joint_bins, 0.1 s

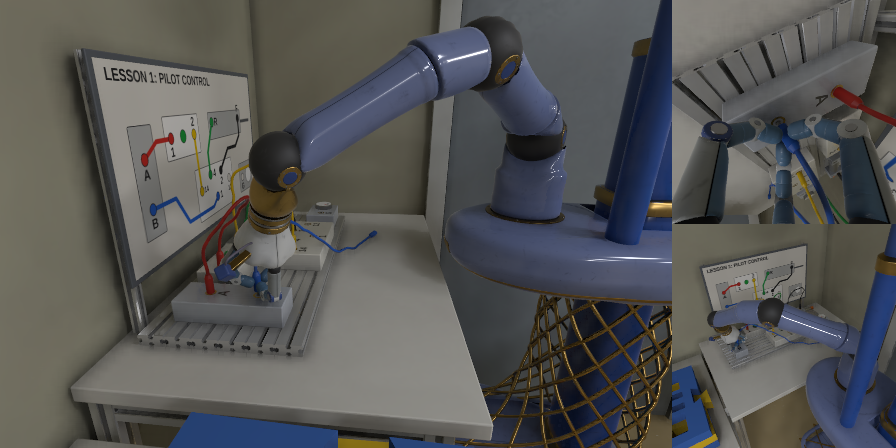R joints -58 61 -34 67 3 57 89, 578 303 76, 29 -34 -89, 58 -68 45, 10, tips 0 -11 129, 14 6 131, -12 6 131. Torso joints 537. Base. Camera 375 848 378, 12 -94 -32, -99 -12 -1

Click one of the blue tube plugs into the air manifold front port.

128 128 128 128 128 128 128 0 128 128 128 128 128 128 128 128 128 128 128 128 128
